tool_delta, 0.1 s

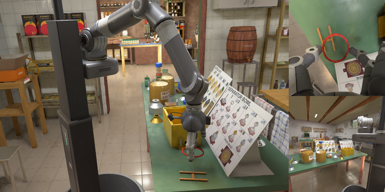R 179 521 830, 1 100 1, 34 -2 94, 71, tips 0 -52 176, 30 117 163, 0 43 178, -30 117 163. Base. Camera 629, -1 32 95, 100 4 0

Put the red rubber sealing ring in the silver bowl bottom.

R512536461500501504495t500502500i500503497m500498500r500503497 B500500500
